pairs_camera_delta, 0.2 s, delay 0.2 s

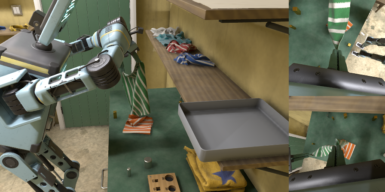R -35 -184 1170, 41 60 69, 49 50 -72, 2. L -134 -156 1402, 24 97 8, -92 25 -30, 2. Base. Camera 1600, 0 -88 -47

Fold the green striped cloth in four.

R: position x=-6 y=+22 z=-32 rotation rx=+3.8 ry=+3.5 rz=+7.3 grip=-2 | L: position x=+3 y=-3 z=-27 rotation rx=+2.6 ry=+4.6 rz=-0.3 grip=-1 | base forward=+0 left=+0 turn_left=+0.0
